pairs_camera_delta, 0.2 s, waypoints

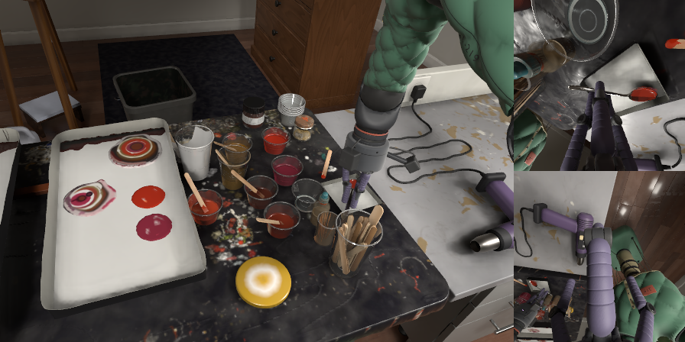R 648 2 639, -7 74 67, 90 34 -27, 102. L 203 60 794, -9 85 52, -20 -53 82, 12. Camera 1349, 7 -73 -68

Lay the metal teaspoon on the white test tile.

R: position x=+0 y=+0 z=+0 rotation rx=+0.1 ry=+0.0 rz=+0.0 grip=+1 | L: position x=+0 y=+2 z=+2 rotation rx=+0.1 ry=+0.0 rz=+0.0 grip=-12
